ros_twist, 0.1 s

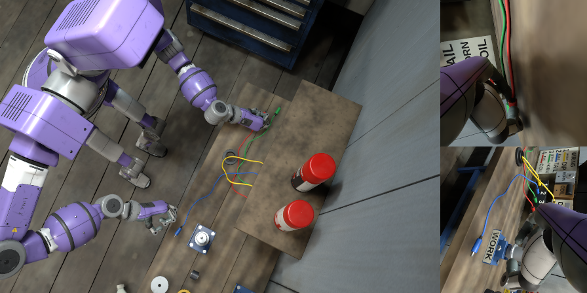R 388 -269 97, 65 -37 -67, 42 90 -9, 16, tips 17 25 106, 17 68 108, 7 44 75, -10 40 66. L 511 267 5, 28 81 -52, -94 33 0, 0, tips 17 -35 107, 18 -58 108, 6 -43 65, -10 -41 57. Base. Camera 538 -286 1320, -9 26 -96, 90 43 3

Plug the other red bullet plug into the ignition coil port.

right_twist: {linear: {x: 0.029, y: -0.005, z: -0.035}, angular: {x: -0.03, y: -0.15, z: -0.46}}
right_gripper: {position: 0.021}
right_thumb: {thumb_x: 0.000, thumb_y: 0.000, thumb_z: 0.000}
right_index: {index_x: 0.000, index_y: 0.000, index_z: 0.000}
right_middle: {middle_x: 0.000, middle_y: 0.000, middle_z: 0.000}
right_ring: {ring_x: 0.000, ring_y: 0.000, ring_z: 0.000}
left_twist: {linear: {x: 0.013, y: -0.050, z: 0.115}, angular: {x: 0.04, y: 0.00, z: -0.17}}
left_gripper: {position: 0.000}
left_thumb: {thumb_x: 0.000, thumb_y: 0.000, thumb_z: 0.000}
left_index: {index_x: 0.000, index_y: 0.000, index_z: 0.000}
left_middle: {middle_x: 0.000, middle_y: 0.000, middle_z: 0.000}
left_ring: {ring_x: 0.000, ring_y: -0.010, ring_z: -0.008}
cmd_vel: {linear: {x: 0.000, y: 0.000}, angular: {z: 0.00}}
